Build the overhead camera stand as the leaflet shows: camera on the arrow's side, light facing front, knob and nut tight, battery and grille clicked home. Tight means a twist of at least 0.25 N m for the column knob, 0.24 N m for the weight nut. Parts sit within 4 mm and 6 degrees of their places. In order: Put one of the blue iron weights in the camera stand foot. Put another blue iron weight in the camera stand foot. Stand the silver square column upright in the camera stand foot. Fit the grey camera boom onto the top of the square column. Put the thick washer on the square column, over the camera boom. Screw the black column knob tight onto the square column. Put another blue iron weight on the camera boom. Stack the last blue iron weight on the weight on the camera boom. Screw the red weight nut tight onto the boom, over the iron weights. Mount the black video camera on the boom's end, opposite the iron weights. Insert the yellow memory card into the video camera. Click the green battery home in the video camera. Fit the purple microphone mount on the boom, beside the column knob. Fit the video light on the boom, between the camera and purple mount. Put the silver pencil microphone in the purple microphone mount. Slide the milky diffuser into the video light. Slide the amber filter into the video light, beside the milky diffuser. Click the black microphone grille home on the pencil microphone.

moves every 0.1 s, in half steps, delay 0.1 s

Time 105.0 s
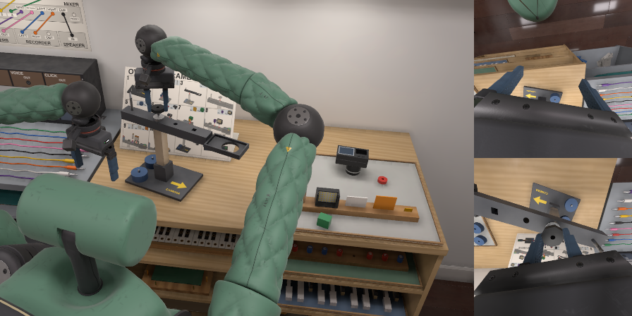C536 R442673547500600500400500492038e537637465 L409685484500600500411500545110e288659493

R502508497
hold
hold
R500496496
hold
hold
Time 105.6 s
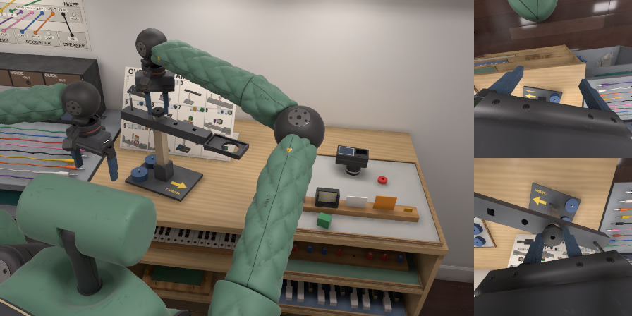C536 R442675547500600500400499492038e538638465 L409685485500600500411500545110e288659493

R502500497
R502502497500508500500
R502500497500544500500e486490500
R502498497499584497500
R500498496499608497500
R502498497498612499500e478470493
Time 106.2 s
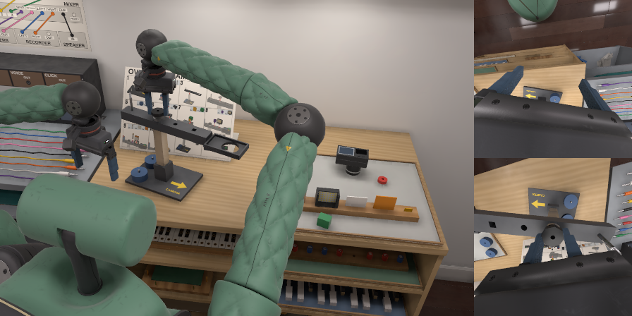C536 R442676547499600500402499522038e537635464 L409685484500600500411500545110e288659493

R502498497498610499500
R502498497498612499500
R500498496499612497500e469466489
R500498496498614499500
R500498496498612499500e465464487
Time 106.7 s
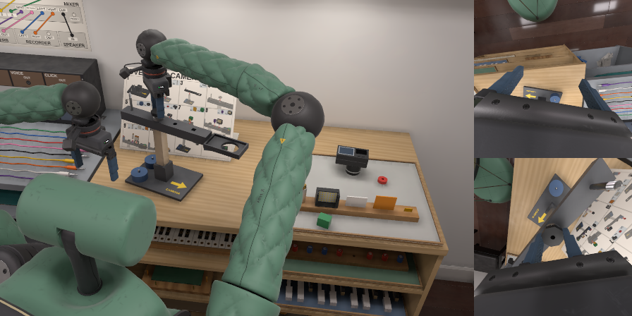C536 R442676547499600500465500594038e534625459 L409685485500600500411500545110e288659493

R502498497498610499500
R500498496498608499500
R500498496498610499500e460466488
R502498497498612499500
R502498497498612499500e452464486
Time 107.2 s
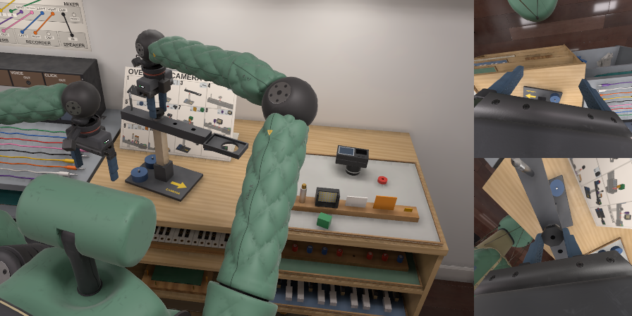C536 R442676546500600500560500580038e528613453 L409685485500600500411500545110e288659493

R502498497498610499500
R499498497498612499500e445468486
R502498497498610499500
R502498497498612499500e440470485
R502498497498612499500
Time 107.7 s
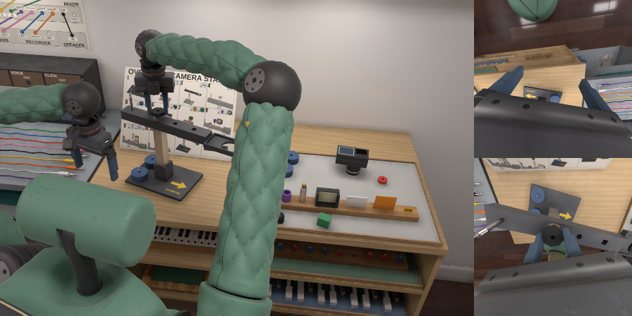C536 R442676547500600500599500483038e515600444 L409685485500600500411500545110e288659493

R502498497498612499500
R502498497498612499500e430476483
R502498497498610499500
R500498496498610499500
R502498497499610497500
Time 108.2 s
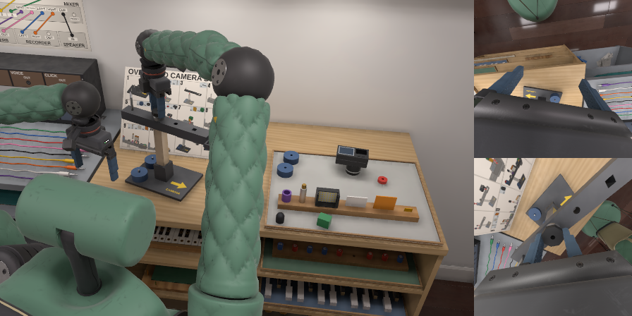C536 R442676547499600499539500408038e499591436 L409685485500600500411500545110e288659493

R502498497499606497500e451498499
R502498497500602500500e480508509
R502498497500570500500e496512517
hold
R502498497498506499500
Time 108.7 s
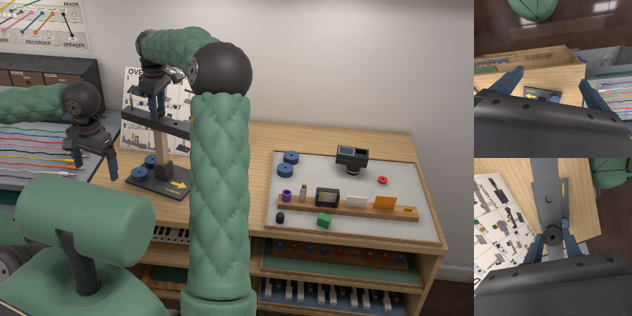C536 R441676547499600500464499407038e494589434 L409685485500600500411500545110e288658494

hold
hold
R503498495501500498513
hold
hold
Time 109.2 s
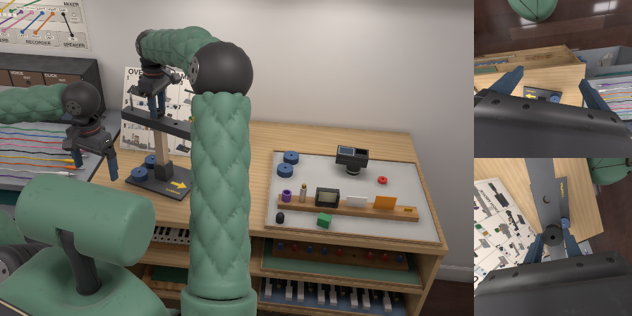C536 R442676547500600500461500408044e494588434 L409685485500600500411500545110e288658493

hold
R499496497500496500500
R499496497500464500500e549536539
R502496497500422500500
R506498499499396502500
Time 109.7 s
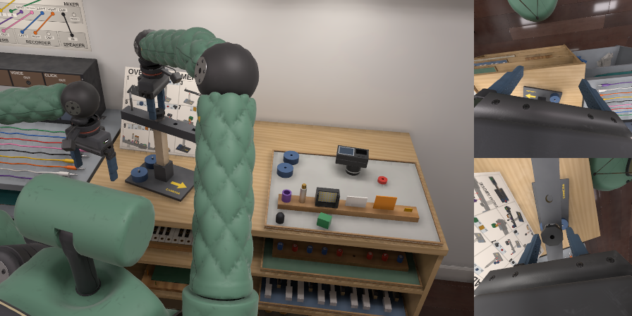C536 R441676546500600500478500403051e497590436 L408685484500600500411500545110e288658493

R502496497499392502500
R498496496502392501500
R498496496502392501500
R499498494500392500500
R502498497500392500500e537552543
